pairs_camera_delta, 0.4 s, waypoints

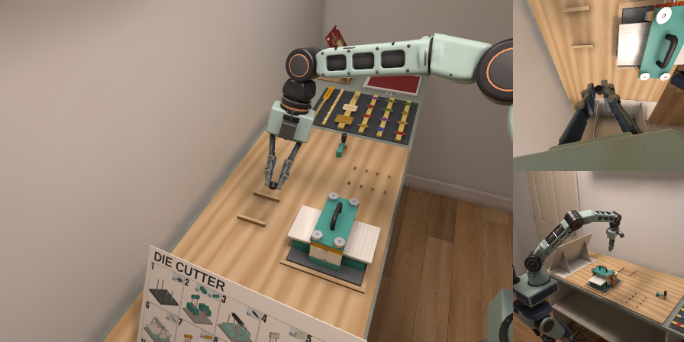R 45 18 880, -20 85 49, 96 28 -8, 17. Base. Camera 1657, -4 -76 -65

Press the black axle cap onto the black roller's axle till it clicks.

position x=+101 y=-21 z=+102 rotation rx=-13.5 ry=+5.2 rz=+3.5 grip=-16 | base forward=+0 left=+0 turn_left=+0.0
